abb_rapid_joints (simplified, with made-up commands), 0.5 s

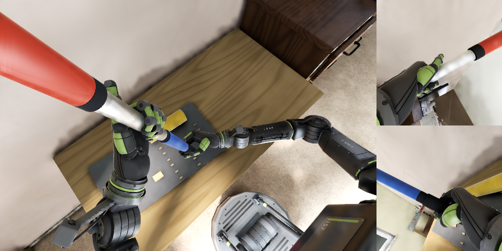R joints 53 25 -69 92 -6 -1 153, 532 110 977, -9 99 3, 99 9 4, 3, tips 16 38 122, 21 60 124, 5 52 121, -12 56 120, -27 60 108. L joints 128 54 -112 91 59 31 164, 514 143 1410, -21 -86 47, -98 17 -12, 0, tips 65 -96 78, 21 -32 68, 5 -31 58, -11 -30 52, -28 -39 66. Torso joints 362. Base. Camera 387 213 1668, 29 -25 -92, -66 -76 0
T_ROB_R: MoveAbsJ [52.9,25.2,-69.2,91.6,-6.2,-0.8,152.6], v10, fine, tool0;
T_ROB_R: g_MoveTo 3.0;
T_ROB_R: Set_thumb [15.7,38.0,121.7];
T_ROB_R: Set_index [21.4,60.0,123.9];
T_ROB_R: Set_middle [4.6,52.1,121.4];
T_ROB_R: Set_ring [-12.4,56.2,120.2];
T_ROB_R: Set_little [-27.3,60.3,108.5];
T_ROB_L: MoveAbsJ [128.4,54.2,-111.8,91.1,58.7,30.7,163.7], v10, fine, tool0;
T_ROB_L: g_MoveTo 0.0;
T_ROB_L: Set_thumb [64.8,-96.4,78.2];
T_ROB_L: Set_index [21.3,-31.8,67.5];
T_ROB_L: Set_middle [5.2,-30.8,57.9];
T_ROB_L: Set_ring [-11.3,-30.2,51.6];
T_ROB_L: Set_little [-28.1,-39.4,66.2];
Set_torso [361.6];
Set_base [0.0,0.0,0.0];

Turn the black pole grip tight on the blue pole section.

T_ROB_R: MoveAbsJ [52.9,25.3,-69.1,91.6,-6.3,-0.9,152.7], v10, fine, tool0;
T_ROB_R: g_MoveTo 61.6;
T_ROB_R: Set_thumb [15.1,0.7,123.3];
T_ROB_R: Set_index [21.6,92.6,125.2];
T_ROB_R: Set_middle [4.6,82.2,125.6];
T_ROB_R: Set_ring [-12.4,87.9,121.3];
T_ROB_R: Set_little [-28.7,89.0,108.6];
T_ROB_L: MoveAbsJ [131.0,53.9,-114.4,90.7,55.9,30.5,167.4], v30, fine, tool0;
T_ROB_L: Set_thumb [64.6,-95.0,79.9];
T_ROB_L: Set_index [21.5,-33.0,63.2];
T_ROB_L: Set_middle [5.2,-34.8,56.5];
T_ROB_L: Set_ring [-11.5,-31.4,48.8];
T_ROB_L: Set_little [-28.6,-40.5,62.5];
Set_base [0.0,-0.2,0.0];
